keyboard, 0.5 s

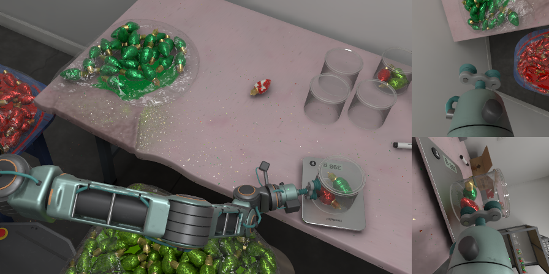R 341 1063 683, 98 0 22, 0 -100 -2, 0. L -504 787 1145, 38 76 52, -67 62 -41, 40. Camera 1134, 4 78 62, 100 -5 0

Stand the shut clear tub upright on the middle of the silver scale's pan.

R> d1 z40
